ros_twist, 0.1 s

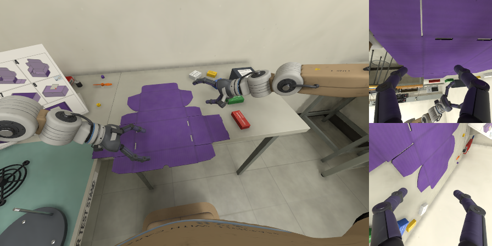R 572 -163 897, 59 61 -53, 17 55 82, 99, tips 0 -58 147, 0 58 147. L 378 96 846, 14 -67 -73, 99 14 6, 100, tips 0 59 146, 0 -58 147. Base. Head -9 50. Camera 106 -12 1274, 63 -10 -77, -15 -99 0

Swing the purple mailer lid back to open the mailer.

right_twist: {linear: {x: 0.049, y: -0.040, z: 0.029}, angular: {x: 0.45, y: 0.02, z: -0.19}}
right_gripper: {position: 0.100}
right_thumb: {thumb_x: 0.000, thumb_y: 0.000, thumb_z: 0.000}
right_index: {index_x: 0.000, index_y: 0.000, index_z: 0.000}
left_twist: {linear: {x: -0.036, y: -0.038, z: -0.115}, angular: {x: -0.08, y: 0.05, z: 0.10}}
left_gripper: {position: 0.100}
left_thumb: {thumb_x: 0.000, thumb_y: 0.000, thumb_z: 0.000}
left_index: {index_x: 0.000, index_y: 0.000, index_z: 0.000}
cmd_vel: {linear: {x: 0.000, y: 0.000}, angular: {z: 0.00}}
head: {pan: 0.00, tilt: 0.00}
